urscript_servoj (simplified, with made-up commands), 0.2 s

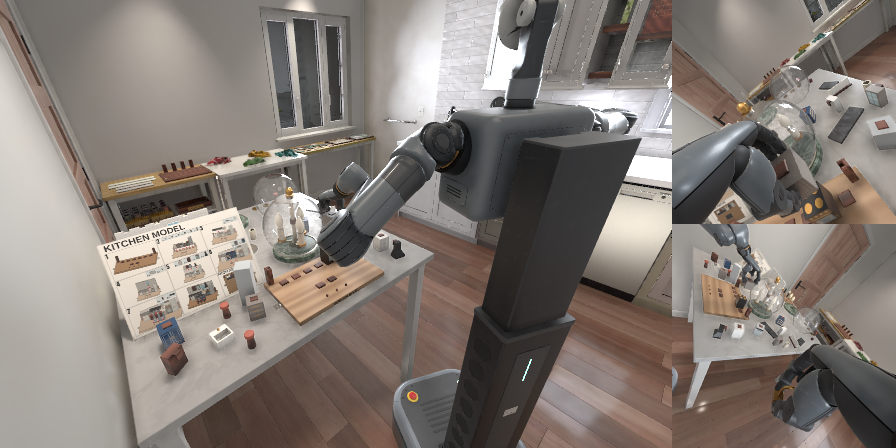R joints 29 84 -18 119 107 -66 -28, 511 -251 1205, 1 0 -100, 42 91 0, 1, tips 17 35 123, 25 60 124, 6 45 64, -14 43 56. L joints -33 56 -1 142 7 -72 68, 403 382 1076, 10 6 -99, -86 -50 -11, 45, tips 16 -15 124, 26 -77 125, 6 -77 124, -13 -42 57. Torso joints 828. Base. Camera -527 587 1524, 87 -20 -45, -25 -97 -5
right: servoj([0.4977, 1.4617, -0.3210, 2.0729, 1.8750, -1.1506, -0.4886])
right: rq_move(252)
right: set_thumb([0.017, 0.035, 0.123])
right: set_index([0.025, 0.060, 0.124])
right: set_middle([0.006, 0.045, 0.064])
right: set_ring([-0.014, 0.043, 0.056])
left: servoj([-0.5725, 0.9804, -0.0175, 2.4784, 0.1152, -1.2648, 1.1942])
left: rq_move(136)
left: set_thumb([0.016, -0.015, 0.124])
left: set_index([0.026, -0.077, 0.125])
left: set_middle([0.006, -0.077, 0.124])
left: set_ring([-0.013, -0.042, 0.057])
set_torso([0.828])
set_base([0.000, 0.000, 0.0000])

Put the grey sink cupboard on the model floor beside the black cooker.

right: servoj([0.5013, 1.4588, -0.3248, 2.0716, 1.8713, -1.1519, -0.4874])
right: rq_move(255)
right: set_thumb([0.019, 0.042, 0.121])
right: set_index([0.024, 0.053, 0.122])
right: set_ring([-0.013, 0.043, 0.057])
left: servoj([-0.7384, 0.9734, 0.1266, 2.3959, 0.1888, -1.0192, 1.0751])
left: rq_move(175)
left: set_thumb([0.019, -0.037, 0.120])
left: set_index([0.025, -0.065, 0.123])
left: set_middle([0.006, -0.066, 0.121])
left: set_ring([-0.013, -0.041, 0.057])
